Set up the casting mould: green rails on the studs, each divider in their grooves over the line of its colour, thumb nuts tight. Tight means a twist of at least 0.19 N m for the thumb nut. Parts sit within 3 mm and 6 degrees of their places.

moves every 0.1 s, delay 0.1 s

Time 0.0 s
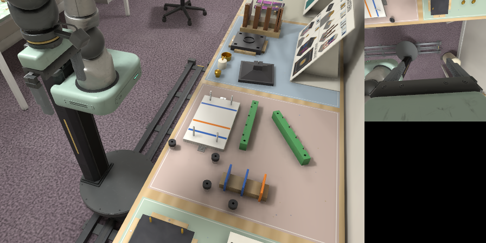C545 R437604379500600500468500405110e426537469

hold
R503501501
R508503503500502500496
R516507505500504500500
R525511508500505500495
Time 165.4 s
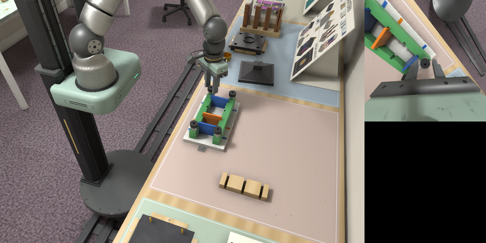C545 R524672468500600500443500582037e471561520

R500500500500462500500
R500500500500475500500
R500500500500481500500
R500500500500482500500
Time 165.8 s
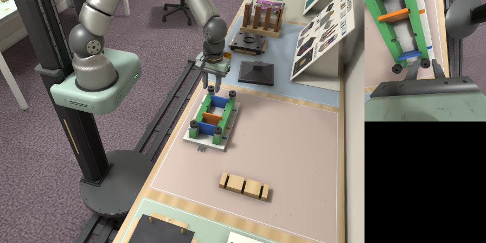C545 R524672468500600500410500544037e470558515

R499500500500482500500
R500500500500480500500
R500500499500467500500
R500500500500453500500
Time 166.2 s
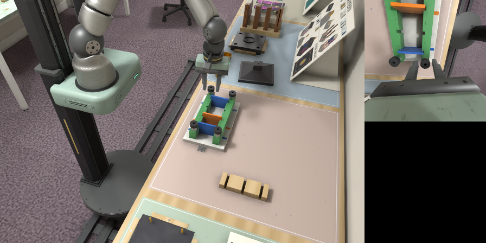C545 R524672468500600500400500504037e469555509

R500499500500447500500e496492482
R500500500500446500500
R500500500500446500500
R500500500500445500500
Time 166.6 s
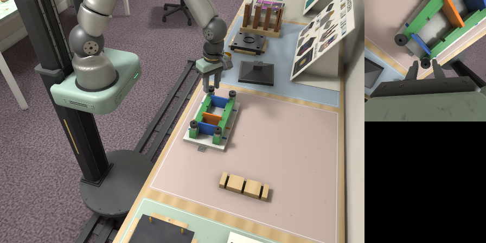C545 R524672468500600500429500430037e467551500

R500500501500445500500
R500500500500446500500
R500500500500446500500e498497486
R500500500500446500500
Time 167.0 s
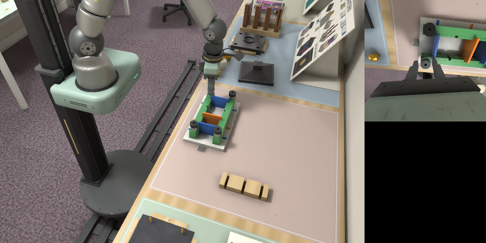C545 R524672468500600500505500400037e465549492

R500500500500446500500
R500500499500445500500
R500499500500445500500
R500499500500446500500
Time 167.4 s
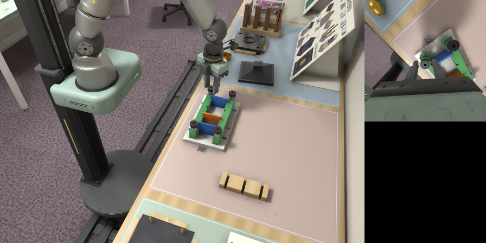C545 R524672468500600500578500437037e464548485

R500500500500446500500e498499490
R500501500500446500500
R500500501500446500500
R500500499500446500500
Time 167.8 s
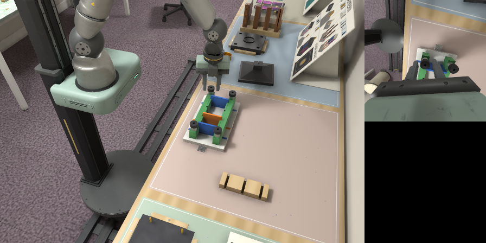C545 R524672468500600500600500504037e464547482

R500500500500451500500
R500500500500460500500
R500500500500477500500
R500500500500492500500
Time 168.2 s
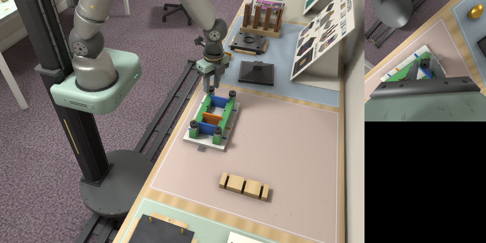C545 R524672468500600500575500567037e463547475

hold
R499500500500501500464
hold
R500500500
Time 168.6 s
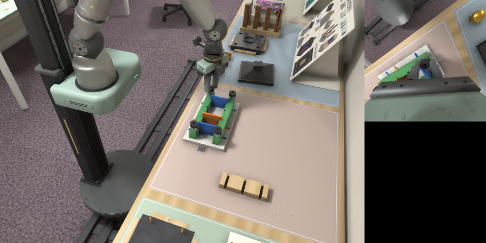C545 R524672468500600500574500567024e463547475

hold
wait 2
R501500500500523500500
R501500500500546500500
R501500500500554500500e502500516
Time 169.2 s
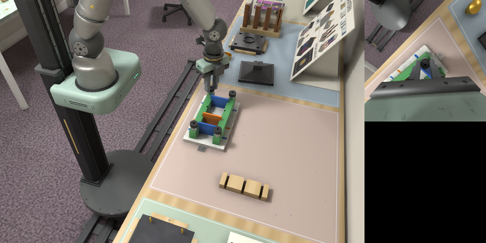C545 R524672468500600500592500538023e463547477

R500500500500555500500
R500500500500555500500
R500500500500555500500
R500500500500555500500
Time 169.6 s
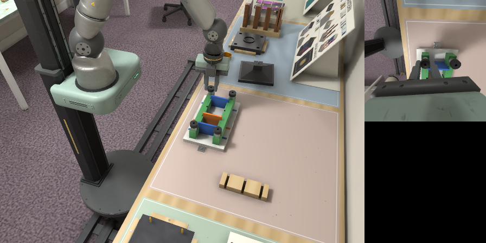C545 R524672468500600500594500467023e464548482

R500500500500555500500
R500500500500555500500e504502518
R500500500500554500500
R500500500500554500500
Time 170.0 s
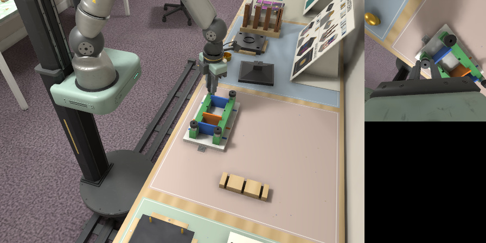C545 R524672468500600500529500404023e465548491

R500500500500555500500
R500500500500555501500
R500500500500554501500
R500500501500554500500e504507521
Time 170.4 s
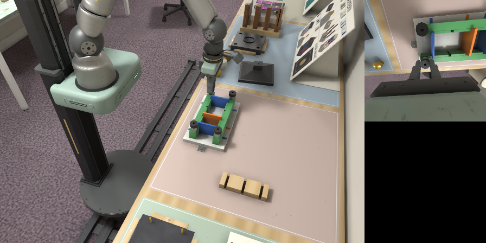C545 R524672468500600500457500410023e466550496

R500500501500555500500
R500500501500555500500
R500500500500554500500
R500500500500554500500
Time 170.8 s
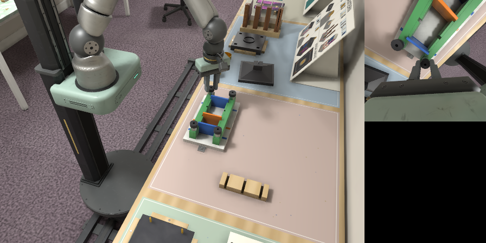C545 R524672468500600500402500481023e468553506

R500500501500555500500e506512524
R500500501500555500500
R501500501500553500500
R501500501500548500500
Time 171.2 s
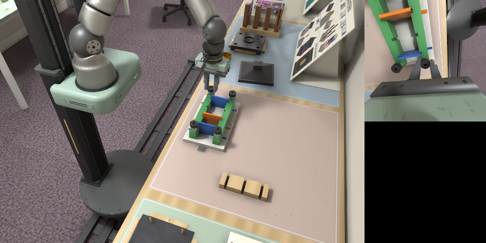C545 R524672468500600500414500552023e470557514

R501500501500540500513
R501500501500524500500
hold
R499501499
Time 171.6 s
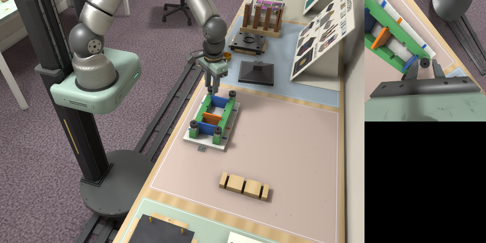C545 R524672469500600500448500586036e471561520

R499500499500496500500
R500500500500477500500e498496493
R500500500500456500500
R500500500500447500500
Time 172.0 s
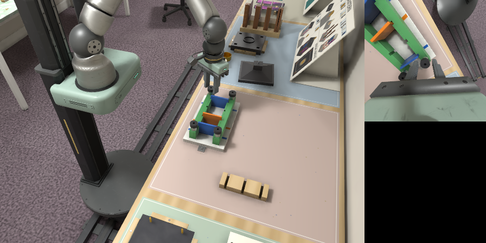C545 R524673469500600500429500571036e471560519

R499500499500445500500
R500500500500445500500
R500499500500446500500
R500499500500446500500e496492483
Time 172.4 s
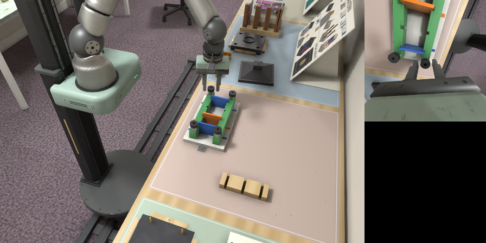C545 R524672468500600500401500485036e468553506

R500500500500445500500
R500501500500445500500
R500500499500446500500
R500500500500446500500
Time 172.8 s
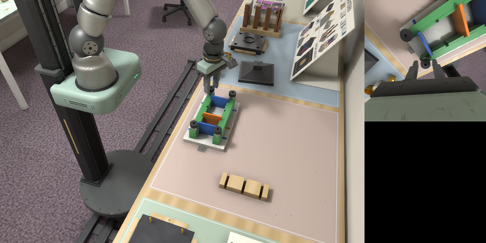C545 R524673468500600500437500423036e467551500

R501499501500445500500
R500500500500445500500
R500500500500446500500e497497487
R499500500500446500500
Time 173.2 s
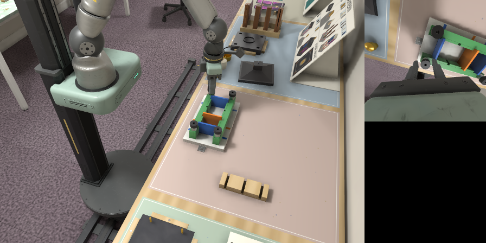C545 R524672468500600500515500401036e466549492

R500500500500446500500
R500500499500446500500
R500500500500445500500
R500500501500445500500
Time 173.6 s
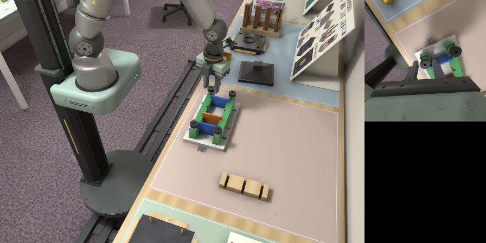C545 R524672468500600500589500454036e464548484

R500500500500446500500e498499489
R500500500500446500500
R500500500500447500500
R500500499500451500500
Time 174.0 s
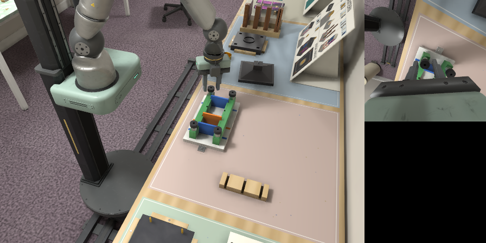C545 R524672469500600500597500525036e464547480

R500500500500459500500
R500500501500477500500
R500500500501493500500
hold
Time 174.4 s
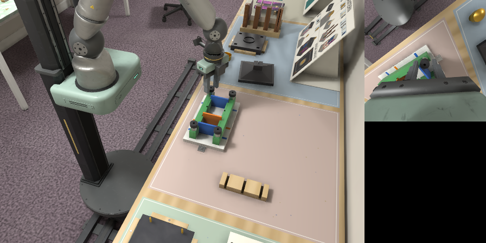C545 R524672469500600500574500567036e463547475

R500500500500500500464
hold
hold
hold
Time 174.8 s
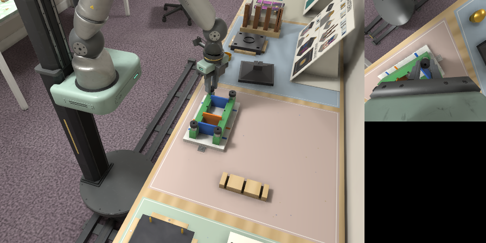C545 R524672468500600500574500567024e463547475

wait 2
R500500501500523500500
R500500501500547500500e502500515
R500500501500554500500
R500500501500554500500
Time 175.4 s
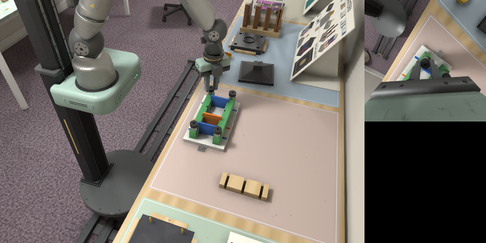C545 R524672468500600500596500529023e463547478

R500500501500555500500
R500500501500555500500
R501500501500555500500
R501500501500555500500e503502517
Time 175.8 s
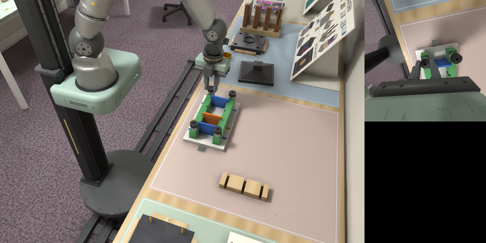C545 R524672468500600500586500448023e464548484

R501500501500555500500
R501500501500555500500
R501500501500555500500
R501500501500555500500
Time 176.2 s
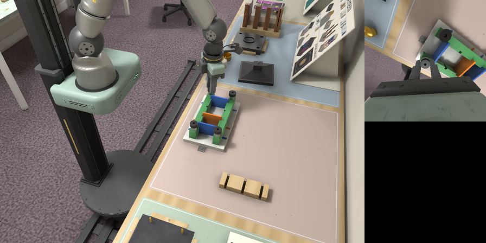C545 R524672468500600500519500402023e465549490

R501500500500555500500e504505520
R501500500500555500500
R501500500500554500500
R501500500500554500500
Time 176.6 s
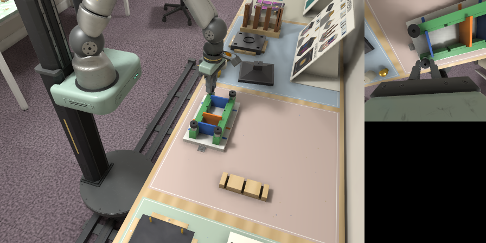C545 R524673468500600500440500420023e467551498

R501500500500555500500
R501500500500555500500e505509523
R501500500500555500500
R501500500500554500500
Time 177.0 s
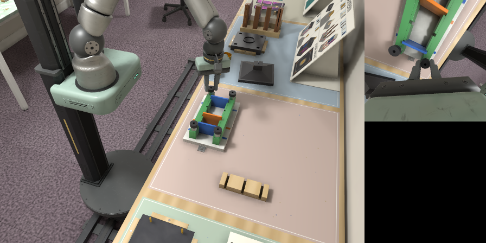C545 R524673468500600500400500502023e469555509

R500500500500549500500
R500500500500544500500
R500500500500539500500e505511519
R500500500500533500500
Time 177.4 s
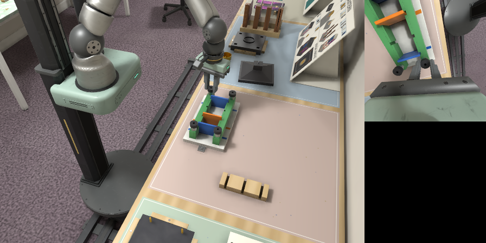C545 R524673468500600500424500565023e471559517

R500500500500528500500
R500500500500522500500
R500500500499513501500
R500500500500505501500
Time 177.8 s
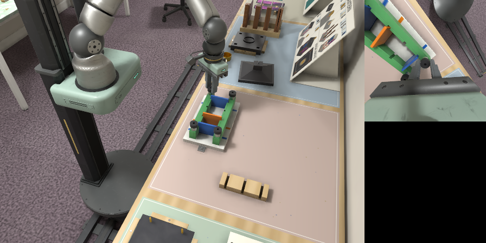C545 R524673468500600500447500585025e472562521

R500500500500502500500
hold
R500500500500503500500
R500500500500512500500
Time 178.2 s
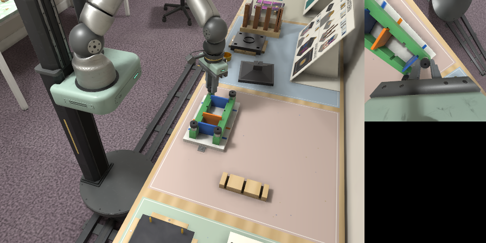C545 R524673468500600500448500586024e472562521

R500500500500522500500
R499500500500524500500
R500501500500520500500
R500501500500511500500
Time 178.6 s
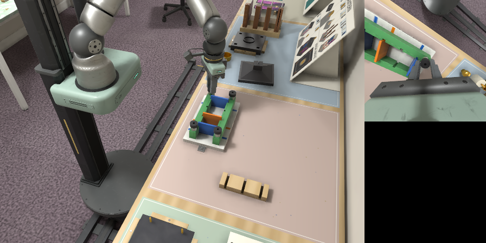C545 R524672468500600500478500598025e473565524

hold
hold
R500501500500515500500
R500501500500528500500
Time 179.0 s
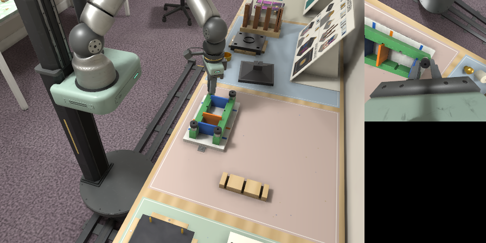C545 R524673468500600500490500600025e473566525

R500500500500529500500e503512513
R500500501500523500500
R499500501500514500500
hold
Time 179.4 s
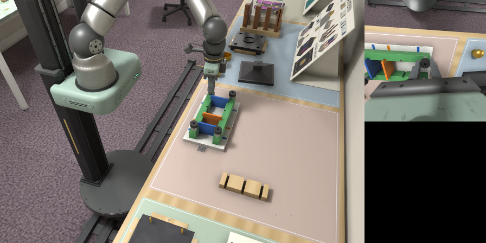C545 R524673468500600500522500598025e474569529

hold
R500501501500501500516
hold
hold
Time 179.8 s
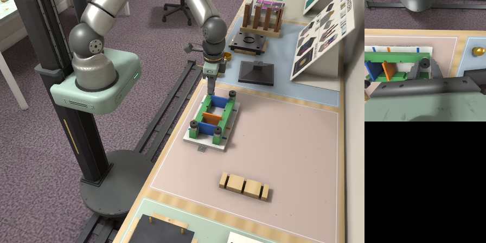C545 R524673468500600500524500597040e474570530

hold
R500499500
R500495500
R500489500500500500514
R500480500
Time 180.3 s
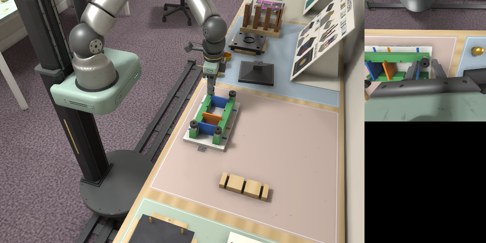C545 R524670469500600500525500597054e473569530

R500472500500499500525
R499464499
R500459500500500500523
R500461500e486490501
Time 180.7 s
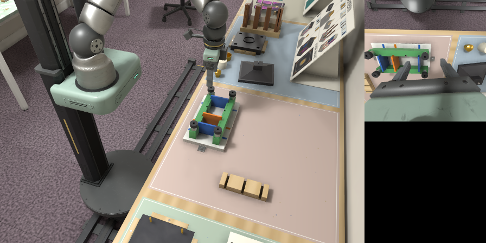C545 R524657468501600500524500597093e468564529

R500468500500500501508e490493501
R500479500
R500487499
R500494500
